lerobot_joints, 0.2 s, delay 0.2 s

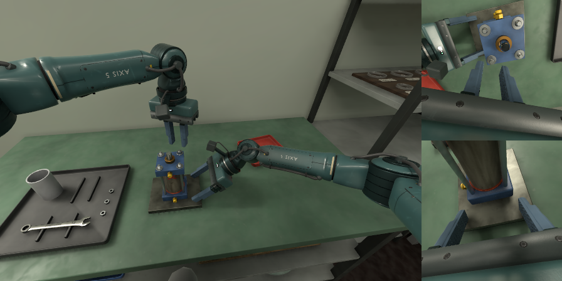R joints 66 35 -86 84 -63 43 -64, 493 -12 29, 0 79 -62, 100 -1 0, 85. L joints 103 11 -98 70 -76 90 -146, 523 27 195, 0 1 -100, 41 91 1, 28. Torso joints 409. Base. Camera 113 -11 501, 79 -10 -61, -13 -99 0
{"right_j1.pos": 65.8, "right_j2.pos": 34.6, "right_j3.pos": -86.3, "right_j4.pos": 83.7, "right_j5.pos": -62.6, "right_j6.pos": 43.5, "right_j7.pos": -63.8, "right_grip.pos": 77, "left_j1.pos": 103.3, "left_j2.pos": 11.0, "left_j3.pos": -98.4, "left_j4.pos": 70.1, "left_j5.pos": -75.8, "left_j6.pos": 89.8, "left_j7.pos": -146.4, "left_grip.pos": 25, "t1.pos": 409.3, "forward.pos": 0.0, "left.pos": 0.0, "turn_left.pos": 0.0}

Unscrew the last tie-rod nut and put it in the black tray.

{"right_j1.pos": 65.5, "right_j2.pos": 34.1, "right_j3.pos": -87.3, "right_j4.pos": 82.7, "right_j5.pos": -63.3, "right_j6.pos": 43.8, "right_j7.pos": -63.6, "right_grip.pos": 77, "left_j1.pos": 101.4, "left_j2.pos": 11.0, "left_j3.pos": -99.3, "left_j4.pos": 70.6, "left_j5.pos": -77.2, "left_j6.pos": 87.9, "left_j7.pos": -146.1, "left_grip.pos": 20, "t1.pos": 408.6, "forward.pos": 0.0, "left.pos": -0.1, "turn_left.pos": 0.0}
